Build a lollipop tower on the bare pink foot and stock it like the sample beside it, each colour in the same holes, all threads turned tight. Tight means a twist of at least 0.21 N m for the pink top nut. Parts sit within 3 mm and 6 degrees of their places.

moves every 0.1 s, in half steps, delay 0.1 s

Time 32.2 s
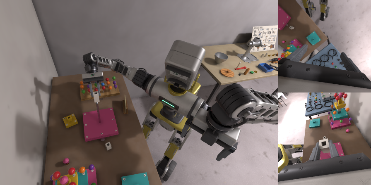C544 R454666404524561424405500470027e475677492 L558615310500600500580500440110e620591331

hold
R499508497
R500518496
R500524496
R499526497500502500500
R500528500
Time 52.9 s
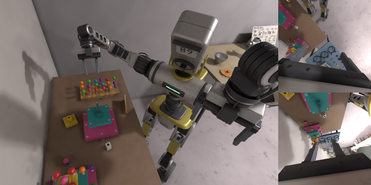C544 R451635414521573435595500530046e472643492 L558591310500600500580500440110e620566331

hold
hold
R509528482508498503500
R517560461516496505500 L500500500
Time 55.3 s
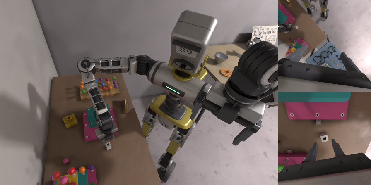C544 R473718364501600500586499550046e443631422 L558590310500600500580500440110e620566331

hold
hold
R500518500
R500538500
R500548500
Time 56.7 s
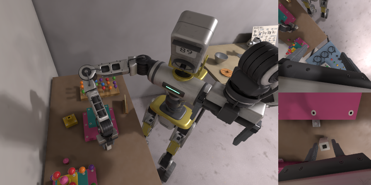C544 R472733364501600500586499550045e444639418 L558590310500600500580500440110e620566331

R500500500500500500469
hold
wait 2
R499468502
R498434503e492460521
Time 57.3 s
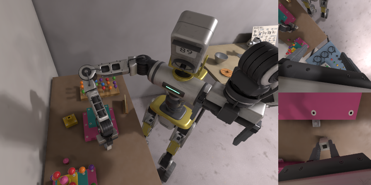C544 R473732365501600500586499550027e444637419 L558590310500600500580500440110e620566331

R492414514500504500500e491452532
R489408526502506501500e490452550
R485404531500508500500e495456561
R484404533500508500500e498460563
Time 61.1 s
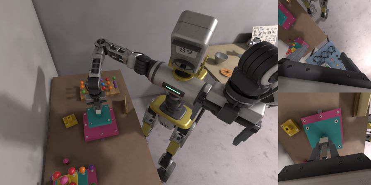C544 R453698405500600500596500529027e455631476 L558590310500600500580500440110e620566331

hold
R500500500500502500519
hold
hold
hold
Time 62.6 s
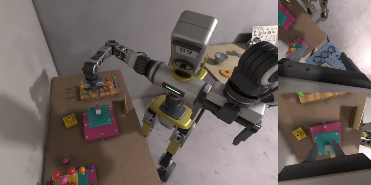C544 R444687425500600500593500536046e471640492 L558590310500600500580500440110e620566331

R427542541502486501500e507498507
R416546502502486501500e468482480
R414544467502486501500e436472451
R416542445501488503500
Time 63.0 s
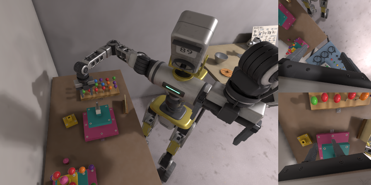C544 R427696428501600500589499545046e466638488 L558590310500600500580500440110e620566331

R418540435499490502500
R419538433499490502500
R421540434499490502500
R427544435499490502500e447484401 Le500500500
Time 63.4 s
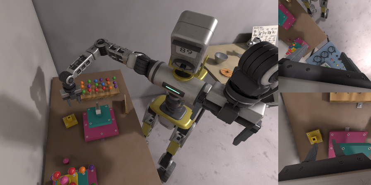C544 R410705415501600500585499552046e451629470 L558590310500600500580500440110e620566331

R450552452
R476556473
R491534487499498502500
hold
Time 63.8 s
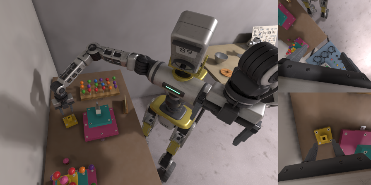C544 R403715409500600500584499555046e446630458 L558590310500600500580500440110e620566331

hold
hold
hold
R500520500
R500540500
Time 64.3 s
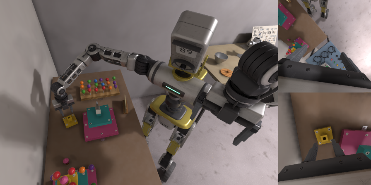C544 R403715408500600500584500555046e445630457 L558590310500600500580500440110e620566331

R500548500
R500548500
R500546500
R500540500
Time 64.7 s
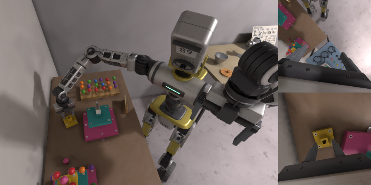C544 R403726409500600500584500555046e444633453 L558590310500600500580500440110e620566331

R500524500
hold
hold
hold
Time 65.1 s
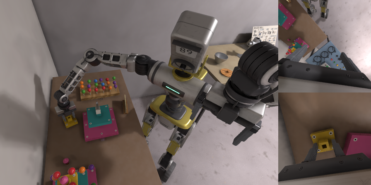C544 R403730408500600500584500555046e444635452 L558590310500600500580500440110e620566331

R500500500500500500460
R500500500500500500460
R500500500500500500471
hold
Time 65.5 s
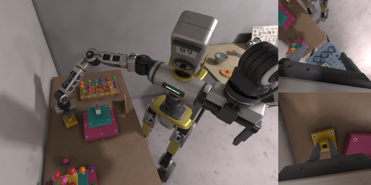C544 R403730408500600500584500555027e444635452 L558590310500600500580500440110e620566331

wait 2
R502468501
R504434500500502500500
R515414498500504500500
R527408498501506498500
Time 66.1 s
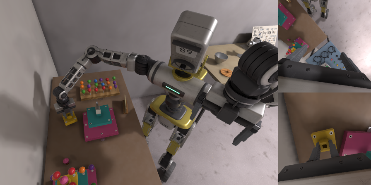C544 R404718408500600500584500554027e446631458 L558590310500600500580500440110e620566331

R533404497501508498500
R535404496500508500500
R537406497500508500500
R537406497501510498500
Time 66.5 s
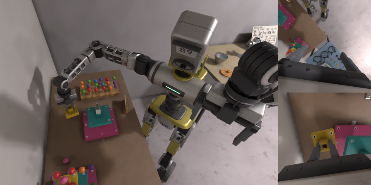C544 R413695408500600500588500548027e450629468 L558590310500600500580500440110e620566331

R537406497501510498500
R535406496500508500500
R537406497500508500500
R540406497499508497500
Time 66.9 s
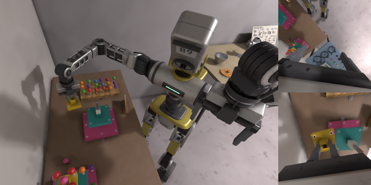C544 R420677407499600500591501542027e452628472 L558590310500600500580500440110e620566331

R550414496499510497500
R563426494501510498500
R579450495500510500500
R591476494500510500500
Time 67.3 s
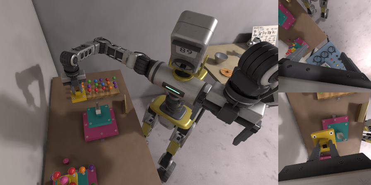C544 R433661407499600500593501536027e453627473 L558590310500600500580500440110e620566331

R596502494501510498500
R591522494499510497500
R567538495499506497500
R537544497
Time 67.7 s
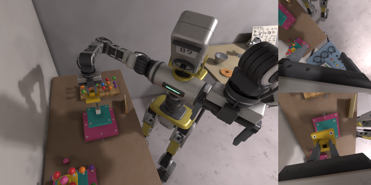C544 R451664406499600500596501529027e454628475 L558590310500600500580500440110e620566331

R513530499
R503512499
hold
hold
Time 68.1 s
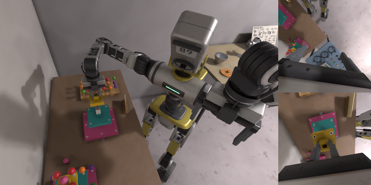C544 R453668405500600500596500529027e455628476 L558590310500600500580500440110e620566331

hold
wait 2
R501510498
R501522498
R500526500
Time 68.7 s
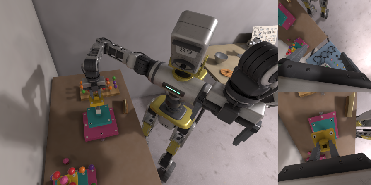C544 R453671405500600500596500529027e455629476 L558590310500600500580500440110e620566331

R499524502
R500524500
R500528500
R500540500
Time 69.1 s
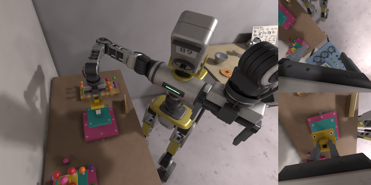C544 R453676405500600500596500529027e455629477 L558590310500600500580500440110e620566331

R500548500
R500540500
R500526500
R500512500
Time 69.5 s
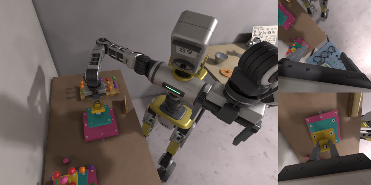C544 R453685405500600500596500529027e455630477 L558590310500600500580500440110e620566331

hold
hold
R500500500500500500519
hold
hold
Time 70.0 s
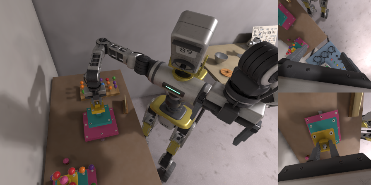C544 R453685405500600500596500529047e456630477 L558590310500600500580500440110e620566331

hold
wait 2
R500466500
R498434496
R487432475500494500500
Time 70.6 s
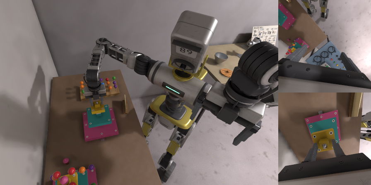C544 R453680405500600500596500529046e455629477 L558590310500600500580500440110e620566331

R474450451500486500500
R462484429500480500500
R453516416500476500500
R452530411500474500500e466478411
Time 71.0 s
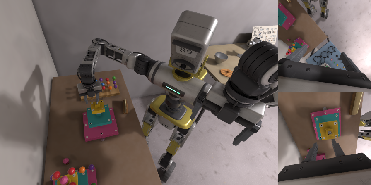C544 R447673393500600500592500540046e447626463 L558590310500600500580500440110e620566331

R451532408500474500500e471482414
R449530409499472502500e477492408
R450536410499472502500e484500409
R453542414499472502500
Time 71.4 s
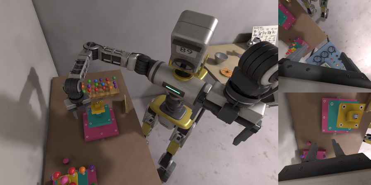C544 R436679374501600500582499558046e442623443 L558590310500600500580500440110e620566331

R455550417499472502500
R456562423499472502500
R457570429499472502500
R463578434499474502500
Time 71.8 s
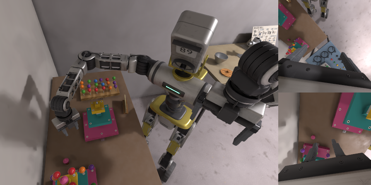C544 R425693354500600501566499575046e442628423 L558590310500600500580500440110e620565331

R467584439499474502500
R467588444499474502500e526546417
R470588450497476501500e531548416
R479578466499484502500
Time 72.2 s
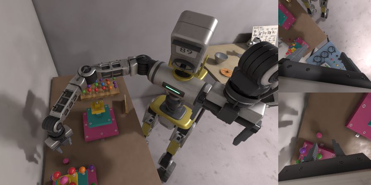C544 R419709343501600500552499585046e448638405 L558590310500600500580500440110e620566331

R488564485499492502500
R495538497499496502500
hold
hold
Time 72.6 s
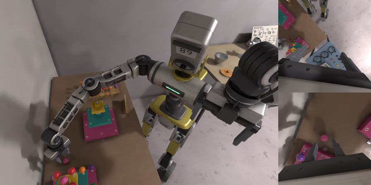C544 R418720340500600500547500588046e451643400 L558590310500600500580500440110e620566331

hold
R498520499
R498540499
R500548500
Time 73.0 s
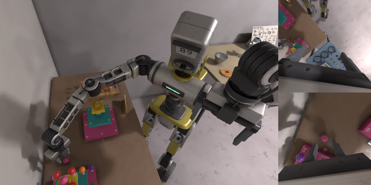C544 R417723340500600500547500588046e453646398 L558590310500600500580500440110e620566331

R502546501
R500546500
R500542500
R500526500
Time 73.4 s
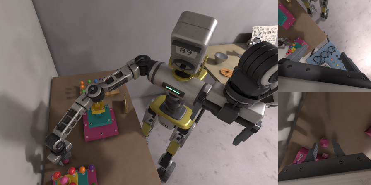C544 R417733340500600500547500588046e458653393 L558590310500600500580500440110e620566331

hold
hold
hold
R500500500500500500460
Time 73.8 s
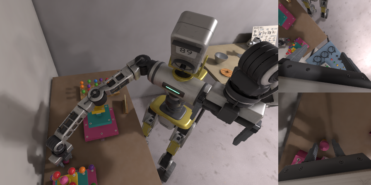C544 R417735340500600500547500588046e459653392 L558590310500600500580500440110e620566331

R500500500500500500460
R500500500500500500468
hold
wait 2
R502468501500498500500
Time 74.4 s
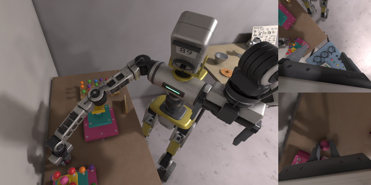C544 R417735340500600500547500588028e459653392 L558590310500600500580500440110e620566331

R507436504500496500500
R518426516500486500500e446440563
R532432527501476498500e455442568
R542434535501470498500e462448573
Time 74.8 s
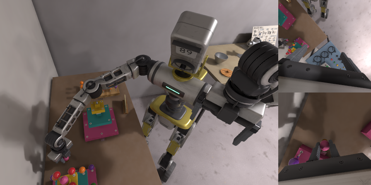C544 R420722342499600500540500592028e448642405 L558590310500600500580500440110e620566331

R547434539500466500500e468452570
R548436540501464498500
R548434540501464498500
R548434540501464498500
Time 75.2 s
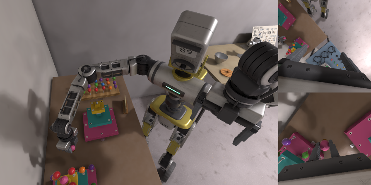C544 R431706351499600500513500599028e443633420 L558590310500600500580500440110e620566331

R547434539501464498500
R547434539501464498500
R547434539501462498500
R542438545501462498500
